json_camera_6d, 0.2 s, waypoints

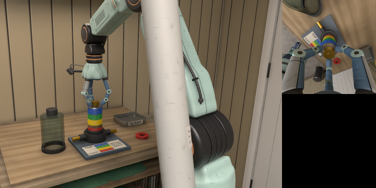R -177 28 1005, -3 97 25, 50 -20 85, 41, tips 0 -28 146, 25 14 147, -25 14 147. Base. Camera 1275, 4 -97 -24
{"arm": {"position": [-0.177, 0.028, 1.005], "rotation": [-0.868, -0.150, 0.473, 0.495, -0.200, 0.845], "gripper": 0.041, "thumb": [0.000, -0.028, 0.146], "index": [0.025, 0.014, 0.147], "middle": [-0.025, 0.014, 0.147]}, "base": [0.000, 0.000, 0.000]}

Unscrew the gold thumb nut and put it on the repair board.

{"arm": {"position": [-0.177, 0.028, 1.005], "rotation": [-0.552, -0.228, 0.802, 0.833, -0.110, 0.542], "gripper": 0.040, "thumb": [0.000, -0.027, 0.146], "index": [0.025, 0.014, 0.147], "middle": [-0.024, 0.014, 0.147]}, "base": [0.000, 0.000, 0.000]}
